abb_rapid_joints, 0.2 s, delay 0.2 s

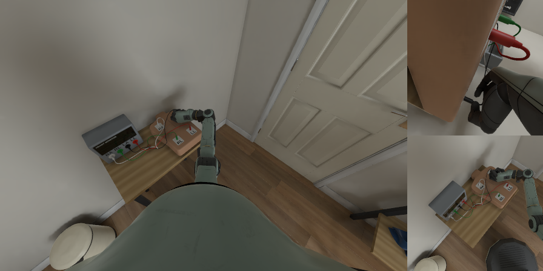R joints 5 35 58 77 -75 -162, 806 165 106, 82 50 -28, -51 86 3, 4, tips 21 40 128, 24 74 131, 8 53 80, -14 50 71. Torso joints 581. Base. Camera 104 -2 773, 60 -2 -80, -3 -100 0
MoveAbsJ [4.9,35.0,58.0,76.8,-74.9,-162.5], vmax, fine, tool0;
g_MoveTo 3.9;
Set_thumb [20.7,40.0,128.1];
Set_index [23.9,73.5,130.8];
Set_middle [8.3,52.6,79.5];
Set_ring [-13.5,49.7,70.9];
Set_torso [581.2];
Set_base [0.0,0.0,0.0];

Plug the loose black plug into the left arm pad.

MoveAbsJ [6.4,33.1,74.9,67.2,-78.5,-143.2], vmax, fine, tool0;
g_MoveTo 19.1;
Set_thumb [22.4,28.3,128.8];
Set_index [22.7,84.8,130.8];
Set_middle [8.3,52.8,89.0];
Set_ring [-13.5,48.7,79.4];
